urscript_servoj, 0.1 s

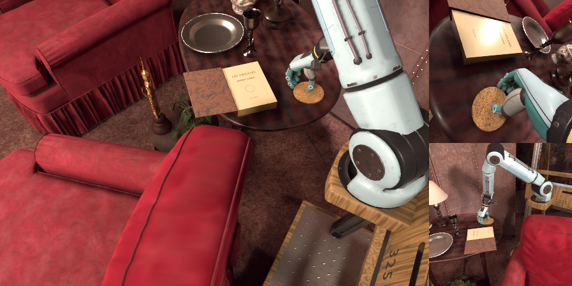R joints 31 49 -37 129 -76 -48 32, 527 -419 625, -17 1 -98, 98 -9 -17, 40, tips 15 19 124, 21 74 125, 4 74 125, -12 74 122, -28 77 109. Torso joints 461. Camera 341 369 1413, 33 -47 -82, -86 -51 -6
servoj([0.5353, 0.8517, -0.6388, 2.2441, -1.3210, -0.8329, 0.5609])
rq_move(149)
set_thumb([0.015, 0.019, 0.124])
set_index([0.021, 0.074, 0.125])
set_middle([0.004, 0.074, 0.125])
set_ring([-0.012, 0.074, 0.122])
set_little([-0.028, 0.077, 0.109])
set_torso([0.461])

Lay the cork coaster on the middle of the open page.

servoj([0.6011, 0.8489, -0.6713, 2.3137, -1.3279, -0.8860, 0.4482])
rq_move(150)
set_middle([0.004, 0.075, 0.125])
